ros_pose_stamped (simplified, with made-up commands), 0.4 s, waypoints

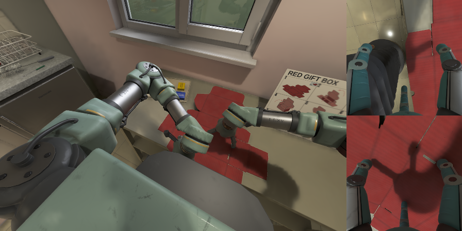R 499 -37 27, 28 1 -96, -96 -1 -28, 142, tips 0 -82 146, 72 41 146, -71 41 146. L 287 114 40, 5 26 -96, 93 33 14, 142, tips 0 82 147, 71 -41 147, -71 -41 147. Base. Head 27 52. Camera 92 35 596, 55 29 -79, 46 -89 0
right_pose: {position: {x: 0.4993, y: -0.0366, z: 0.0270}, orientation: {x: -0.703, y: 0.697, z: -0.097, w: 0.100}}
right_gripper: {position: 0.1421}
right_thumb: {thumb_x: 0.0000, thumb_y: -0.0818, thumb_z: 0.1465}
right_index: {index_x: 0.0719, index_y: 0.0413, index_z: 0.1459}
right_middle: {middle_x: -0.0710, middle_y: 0.0412, middle_z: 0.1463}
left_pose: {position: {x: 0.2872, y: 0.1142, z: 0.0404}, orientation: {x: -0.564, y: -0.815, z: -0.121, w: 0.054}}
left_gripper: {position: 0.1421}
left_thumb: {thumb_x: 0.0000, thumb_y: 0.0817, thumb_z: 0.1468}
left_index: {index_x: 0.0714, index_y: -0.0412, index_z: 0.1470}
left_middle: {middle_x: -0.0710, middle_y: -0.0411, middle_z: 0.1467}
base: {forward: 0.0000, left: 0.0000, turn_left: 0.000}
head: {pan: 0.479, tilt: 0.901}

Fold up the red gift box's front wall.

right_pose: {position: {x: 0.4989, y: -0.0382, z: 0.0121}, orientation: {x: -0.703, y: 0.697, z: -0.099, w: 0.099}}
right_thumb: {thumb_x: 0.0000, thumb_y: -0.0824, thumb_z: 0.1471}
right_index: {index_x: 0.0710, index_y: 0.0413, index_z: 0.1461}
right_middle: {middle_x: -0.0712, middle_y: 0.0407, middle_z: 0.1464}
left_pose: {position: {x: 0.2876, y: 0.1141, z: 0.0277}, orientation: {x: -0.565, y: -0.814, z: -0.121, w: 0.053}}
left_thumb: {thumb_x: 0.0000, thumb_y: 0.0815, thumb_z: 0.1468}
left_index: {index_x: 0.0713, index_y: -0.0412, index_z: 0.1470}
left_middle: {middle_x: -0.0706, middle_y: -0.0411, middle_z: 0.1467}
base: {forward: -0.0001, left: 0.0000, turn_left: 0.000}
